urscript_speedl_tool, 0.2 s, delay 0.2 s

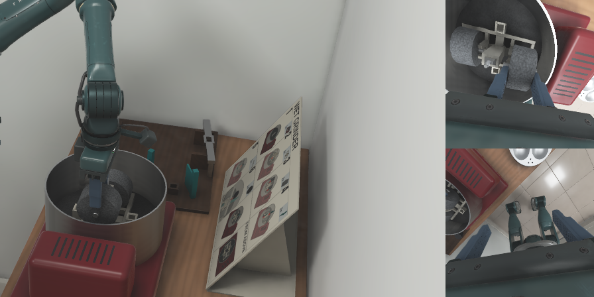R -320 738 904, -1 100 -1, -59 -1 -81, 110. L -125 898 1069, -1 100 0, -11 0 -99, 40. Base. Camera 1907, 7 58 81, 99 -12 0

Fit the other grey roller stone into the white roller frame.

speedl(in_tool([0.000, 0.000, 0.000, 0.00, 0.00, 0.00]), a=5) # right
rq_move(0) # right
speedl(in_tool([0.000, -0.001, 0.077, 0.00, 0.00, 0.00]), a=5) # left
rq_move(184) # left
set_base([0.000, 0.000, 0.00])
